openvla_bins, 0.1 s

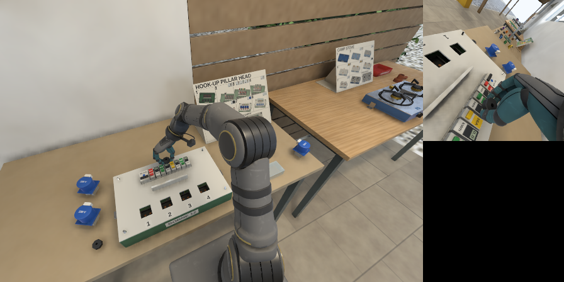R -177 76 694, 1 71 70, -94 24 -23, 20, tips 13 22 104, 17 54 105, 3 54 106. Base. Camera 663, 0 -71 -70

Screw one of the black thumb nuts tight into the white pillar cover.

110 131 125 128 123 123 14 128 129 128 128 128 128 128 127 127 128 128 128
